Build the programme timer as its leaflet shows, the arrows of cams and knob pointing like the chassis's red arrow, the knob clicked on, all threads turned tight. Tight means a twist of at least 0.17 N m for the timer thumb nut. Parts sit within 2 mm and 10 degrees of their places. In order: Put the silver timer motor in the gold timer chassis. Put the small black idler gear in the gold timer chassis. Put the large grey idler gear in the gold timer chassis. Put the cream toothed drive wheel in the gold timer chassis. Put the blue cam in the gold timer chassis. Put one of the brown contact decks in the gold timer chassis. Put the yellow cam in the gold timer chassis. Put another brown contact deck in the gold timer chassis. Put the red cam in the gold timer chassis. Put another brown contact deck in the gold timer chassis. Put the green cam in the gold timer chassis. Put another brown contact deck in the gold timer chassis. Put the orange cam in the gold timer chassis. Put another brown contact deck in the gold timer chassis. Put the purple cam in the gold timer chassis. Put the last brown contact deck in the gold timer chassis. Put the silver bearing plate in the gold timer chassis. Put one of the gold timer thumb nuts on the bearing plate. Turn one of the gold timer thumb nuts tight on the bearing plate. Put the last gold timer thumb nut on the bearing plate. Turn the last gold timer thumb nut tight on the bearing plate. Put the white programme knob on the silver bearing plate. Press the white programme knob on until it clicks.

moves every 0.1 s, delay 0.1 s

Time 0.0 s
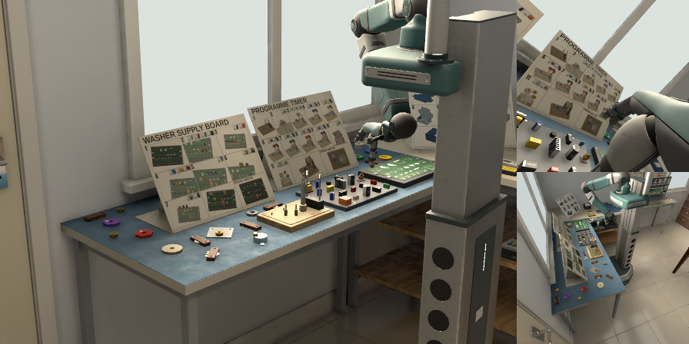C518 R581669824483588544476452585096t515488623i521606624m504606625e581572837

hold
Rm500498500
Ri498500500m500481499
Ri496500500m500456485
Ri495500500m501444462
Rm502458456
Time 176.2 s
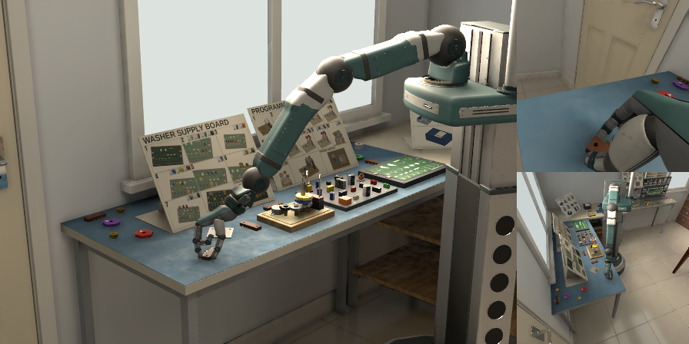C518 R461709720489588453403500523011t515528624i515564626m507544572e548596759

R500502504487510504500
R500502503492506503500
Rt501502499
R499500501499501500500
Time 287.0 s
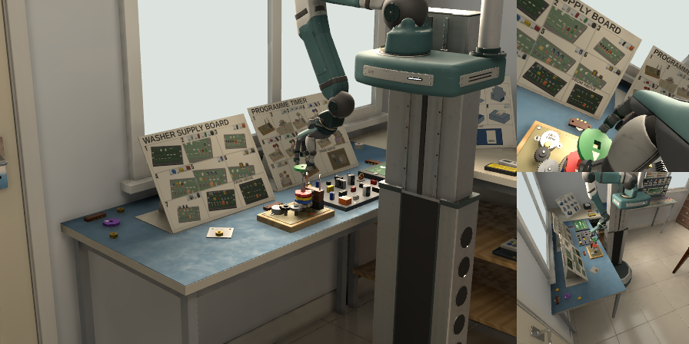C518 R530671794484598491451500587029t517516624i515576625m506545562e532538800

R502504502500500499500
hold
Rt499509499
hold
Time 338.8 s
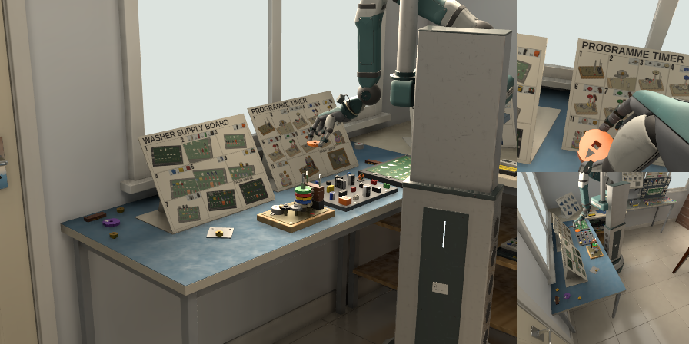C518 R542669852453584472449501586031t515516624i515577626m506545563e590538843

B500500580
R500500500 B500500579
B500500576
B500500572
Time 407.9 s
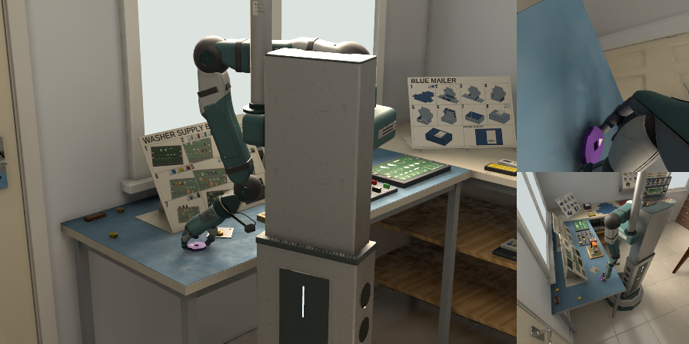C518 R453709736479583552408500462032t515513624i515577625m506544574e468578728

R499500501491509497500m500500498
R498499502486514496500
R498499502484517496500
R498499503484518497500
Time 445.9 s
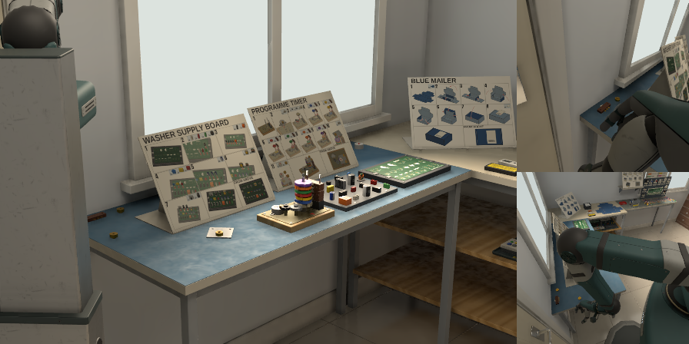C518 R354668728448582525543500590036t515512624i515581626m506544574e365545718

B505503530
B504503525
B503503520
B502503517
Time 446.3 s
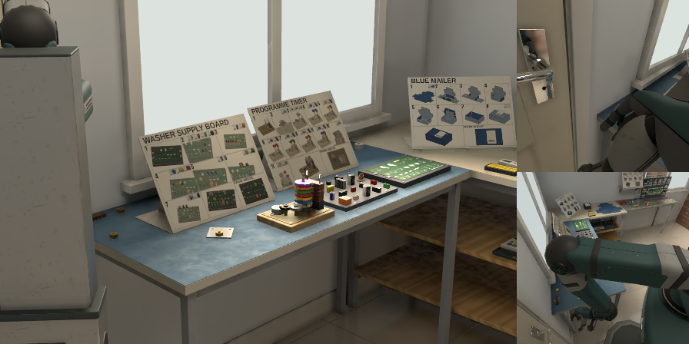C518 R345668727446582520535500594036t515512624i515581626m506544574e357545719

R501500500 B501503512
hold
hold
R500499500
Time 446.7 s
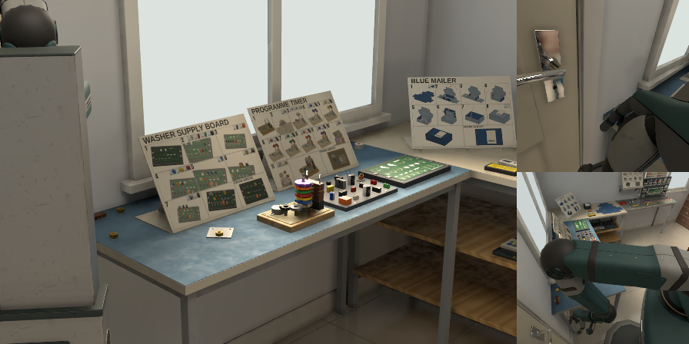C518 R341668727445582518532500595036t515512624i515581626m506544574e354545719

hold
hold
hold
hold
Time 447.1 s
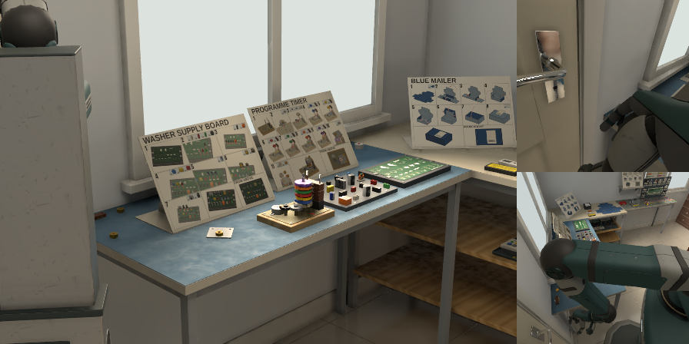C518 R341668726445582518532500595036t515512624i515581626m506544574e353545719

R504504511500502500500t500492500i500508500 B500500500
R508509524500504500500t500487500i500514500
R515514538500507500500
R521518547500509500500
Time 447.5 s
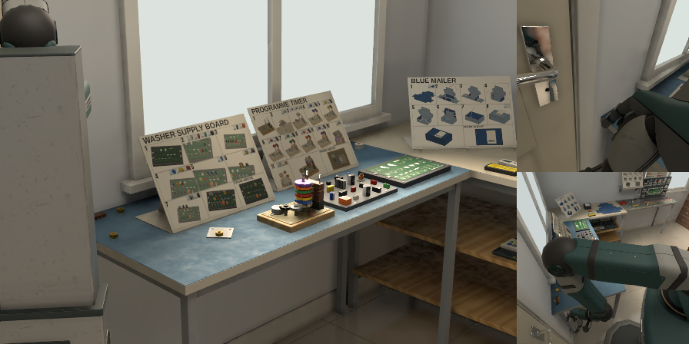C518 R343671733446582520536500593049t515503624i515591626m506544574e355545720

R528519551500510500500
R532520552500510500500
R536520551500510499500
R539520550500510499500
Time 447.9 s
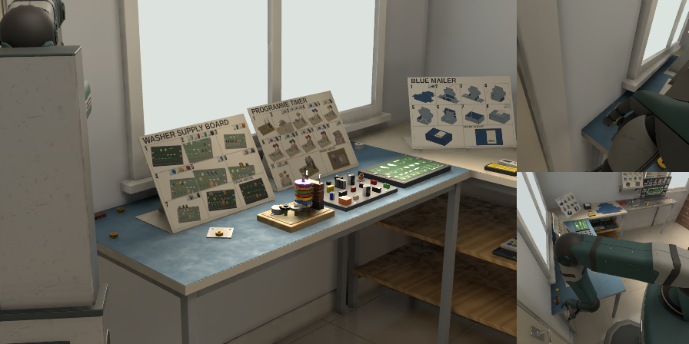C518 R354679755449582528549500587055t515499624i515595626m506544574e367550722

R542519547500510500500
R545518544500510500500
R545517540500509499500
R543516535500508499500
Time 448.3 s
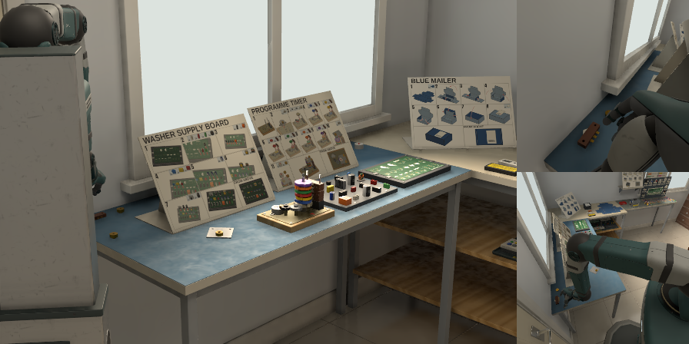C518 R371688775454582535561501579055t515499624i515595626m506544574e379558723

R535512526500507500500
R525507517500505500500
R515503508
hold
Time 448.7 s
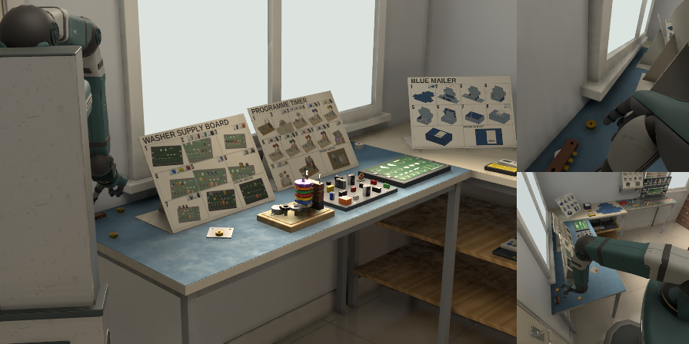C518 R384692785457582538567501574055t515499624i515595626m506544574e387565722

hold
hold
hold
hold
R493506505503501502500i500499500
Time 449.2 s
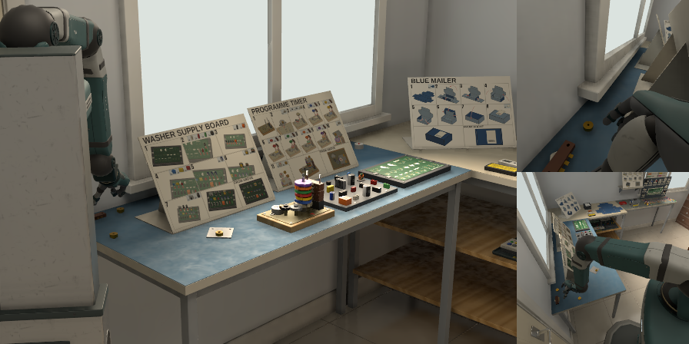C518 R385692785457582538567501574055t515499624i515595626m506544574e388565722

R485513510505501505500
R478521516507502507500
R475524519509502508500
R479526516508501507500
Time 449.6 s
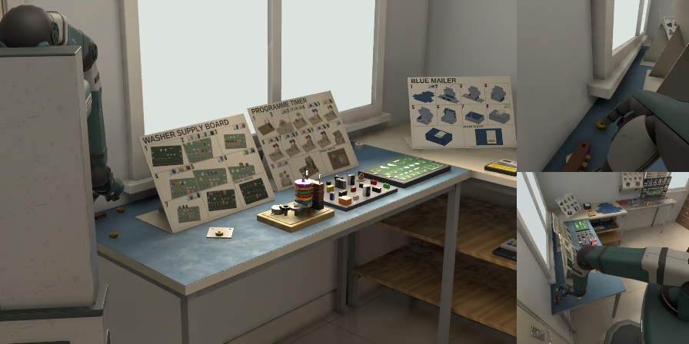C518 R378698791452575545569500573055t515499624i515594626m506544574e385574721

R486524511505501505500
R493521505503501503500
R498518501
R500511500
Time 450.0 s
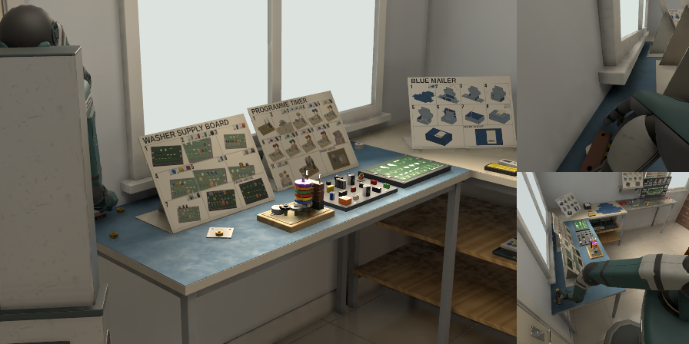C518 R372708795448569551570500572055t515499624i515594626m506544574e381591714

hold
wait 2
Rt500506500i500496500
hold
Rt500506500
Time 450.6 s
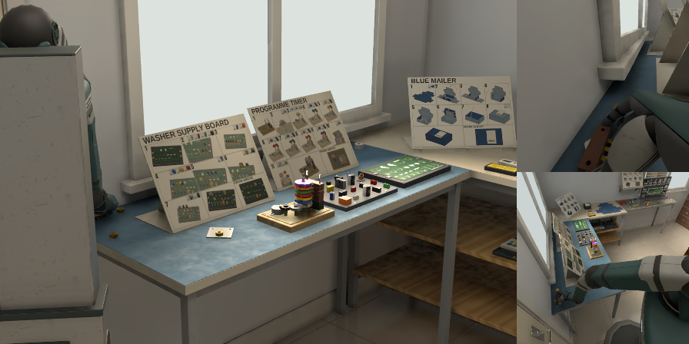C518 R372710795448569551570500572054t515500624i515593626m506544574e381595712

Rt500505500i500496500
Rt500505500
Rt500505500i500496500
Rt500501500i500501500
Rt500502500i500499500m500500499
R500500500500500499500i500498500m500500498
R500499500497497496500
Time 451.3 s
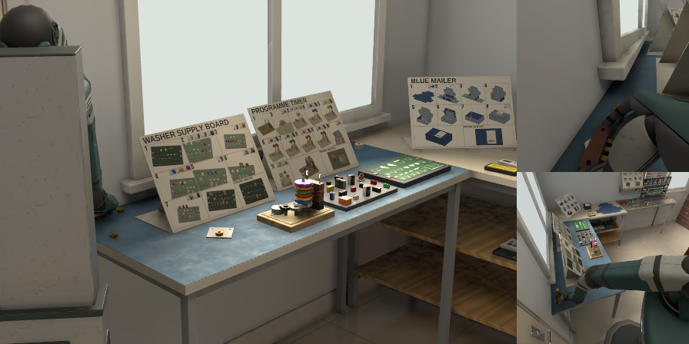C518 R372710795448569551570500572044t515507624i515589626m506544574e381595712

R500498501493495493500m500500498
R499497503490492489500
R499497503489489486500
R498498503489487485500
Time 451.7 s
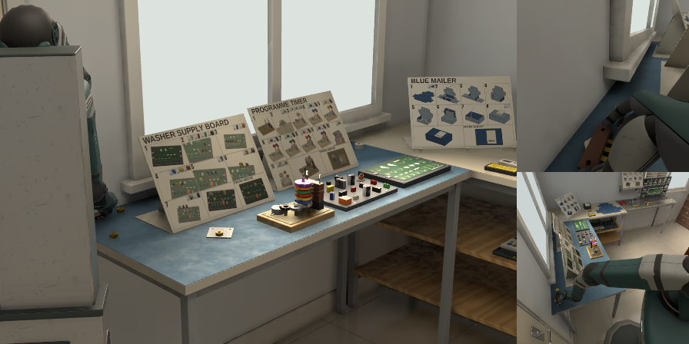C518 R372710795452577541564500577043t515508624i515588625m506544572e381591714

R498498503490487486500
R499498502493489489500
R499499502495492492500
R499500501497495496500
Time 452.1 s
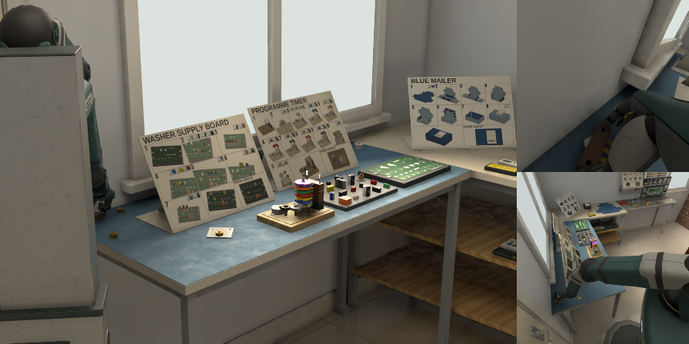C518 R372709796463590522549500587043t515508624i515588625m507544571e381585717

hold
R500500499500500500500
hold
Ri500499500
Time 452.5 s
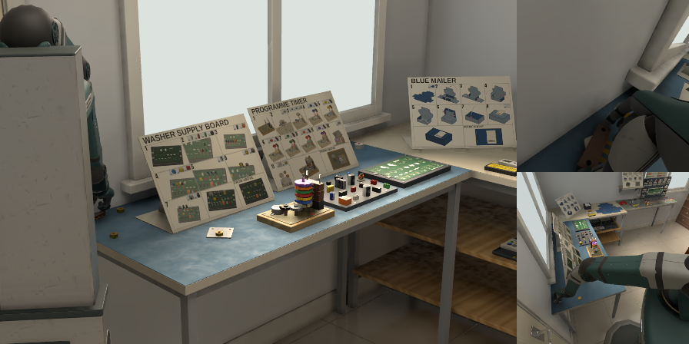C518 R372709796465592518545500589043t515508624i515588625m507544571e380585717

Rt500501500
Rt500499500i500501500
Rt500496500i500503500
Rt500495500i500504500
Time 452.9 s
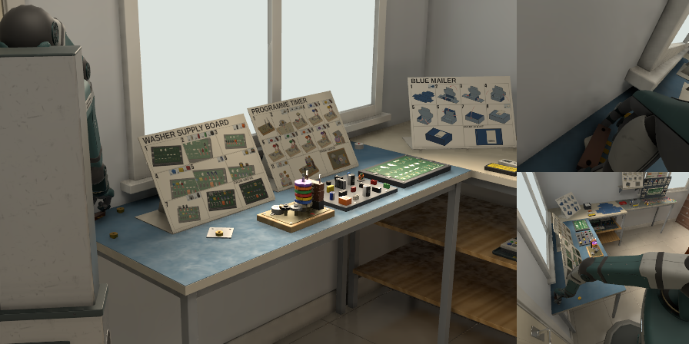C518 R372709796465592518546500589045t515507624i515589625m507544571e380585717

Rt500495500
Ri500501500m500500502
hold
Rm500500502
hold
Rm500500501
R500501500
hold
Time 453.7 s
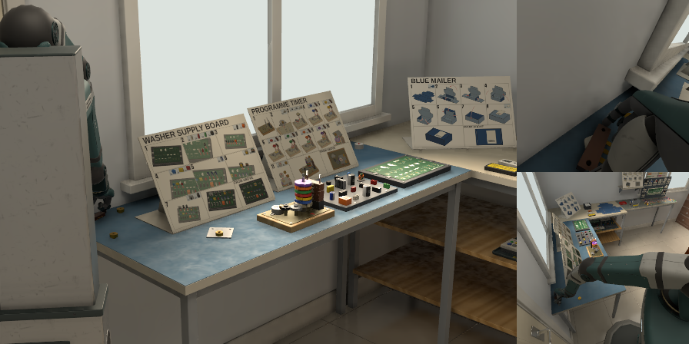C518 R372709796465592518546500589051t515502624i515592625m506544574e380585717

R500500500
hold
Rt500506500i500495500
hold
Rt500506500
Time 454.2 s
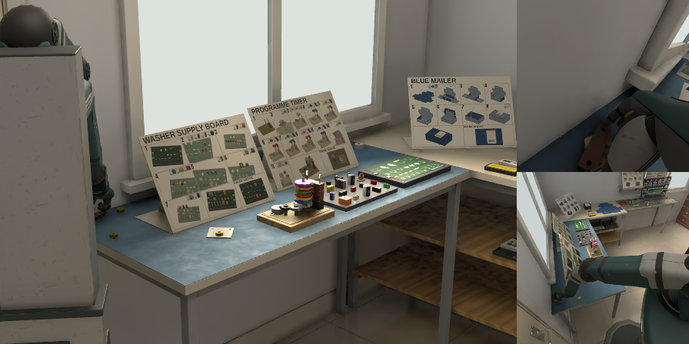C518 R372709796465592518546500589048t515504624i515590625m506544574e380585717

Rt500505500i500495500
Rt500501500i501500500
Rt500504500i500496500m500500499
Rt500509500i500492500m500500497
Rt500510500i500490500
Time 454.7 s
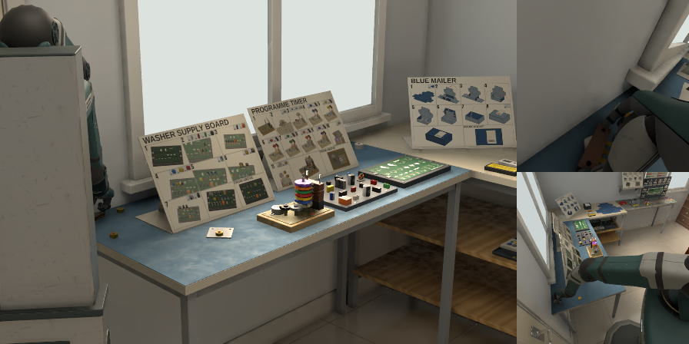C518 R372709796465592518546500589044t515507624i515587625m506544574e380585717

R500499500t500511500m500500497
R500491500i501491500m500500497
R501481499m500500497
R503473494i501490500m500500497
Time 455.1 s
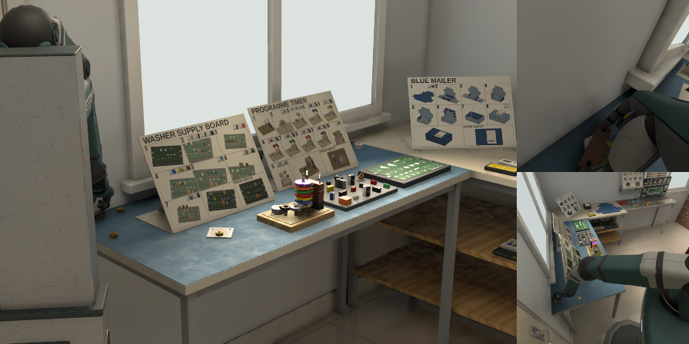C518 R372707796465592518546500589042t515508624i515586625m507544570e380583717

R506471484500501500500
R512473468500503500500t501510500m500500497
R518476452500504500500
R521479443500505500500
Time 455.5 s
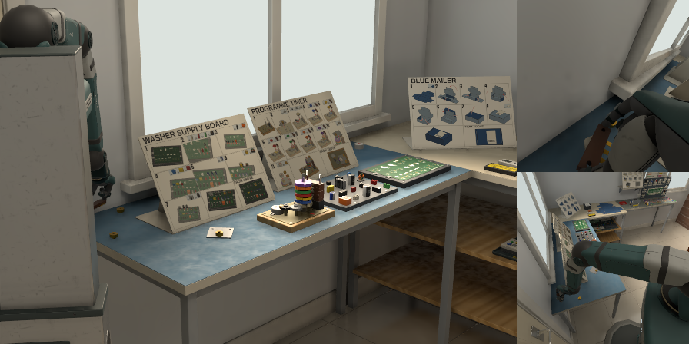C518 R376695786466592519548499588042t515508624i515586625m507544566e382567722

R523481441499506500500m500500497
R529483445499508500500
R539483453499510500500
R550485467500513500500
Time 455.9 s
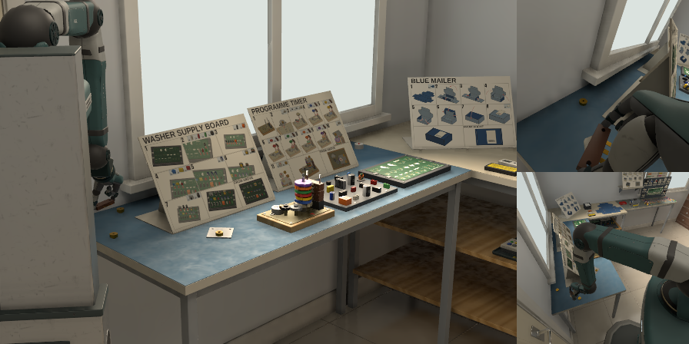C518 R387687762468592523557500582042t515508625i515586625m507544563e389553723

R559486479500515500500
R563487484499515500500
R564487483499516500500
R564487479500516500500
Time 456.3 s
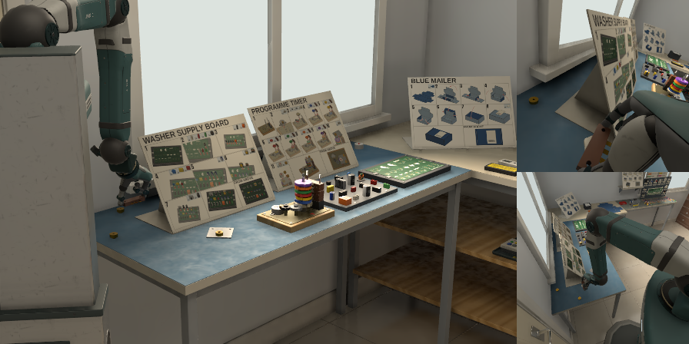C518 R412681753473592529573500569042t515508625i515586625m507544563e406546720

R563487475500516499500
R561487472500515499500
R559487469500516500500
R558488466500516500500
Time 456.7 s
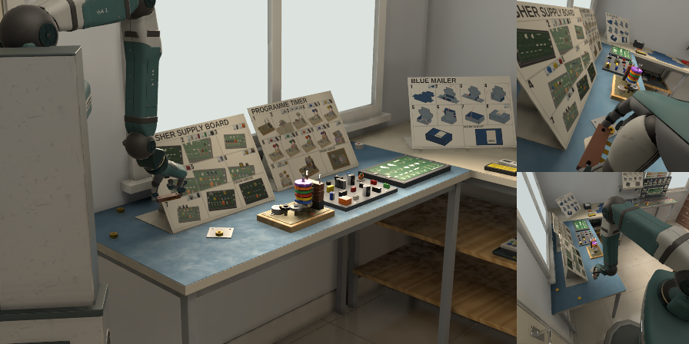C518 R437675743480592534586500550042t515508625i515586625m507544563e424541711

R558488466500515500500
R558491473499514499500
R556495481500512499500
R545498489500509500500
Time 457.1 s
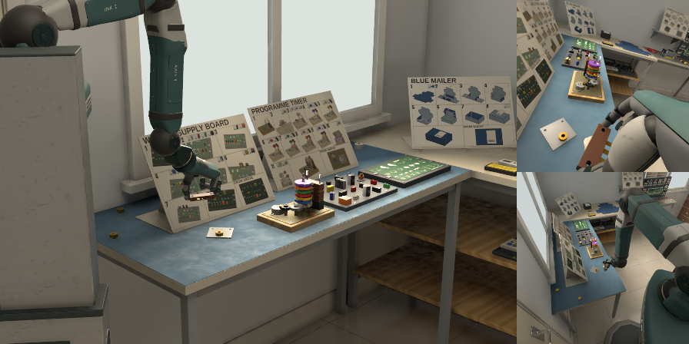C518 R461671731488592538595500530042t515508625i515586625m507544563e438536699

R531499494500506500500
R517500497
hold
R502500499
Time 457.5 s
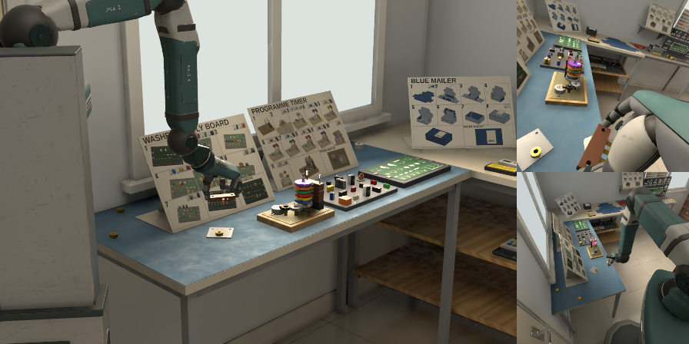C518 R473671729491592539597500523042t515508625i515586625m507544563e444536694

hold
hold
hold
B499500502
B496500507
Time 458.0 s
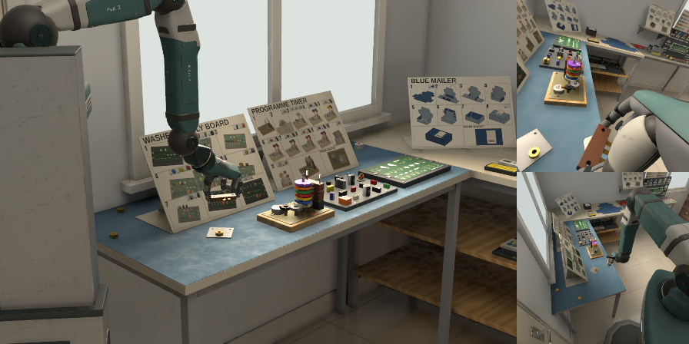C518 R473671729491592539597500523042t515508625i515586625m507544563e444536693

B492500515
B488500523
R499499499 B484500531
B480499539
